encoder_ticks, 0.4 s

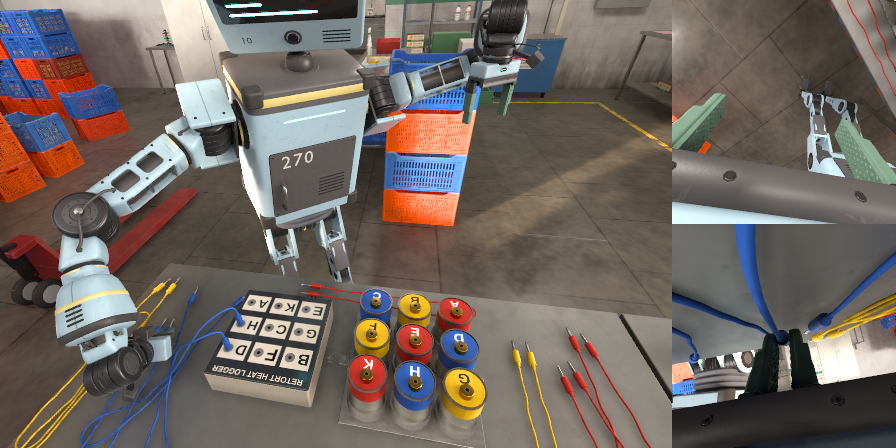R joints 71 66 -97 68 112 -102 19, 241 -502 25, -76 30 -57, -38 -93 0, 12. L joints 140 74 -91 116 -64 115 -132, 329 376 438, 0 0 -100, 0 -100 0, 110. Torso joints 490. Base. Camera 904 -326 710, -74 35 -58, 45 89 -4
2860,2801,939,2822,3317,888,2265,12,3646,2886,1015,3371,1318,3354,550,110,490,0,0,2048

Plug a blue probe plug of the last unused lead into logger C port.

2954,2947,1017,3137,3280,952,2493,0,3646,2886,1014,3370,1318,3354,550,110,490,0,0,2048
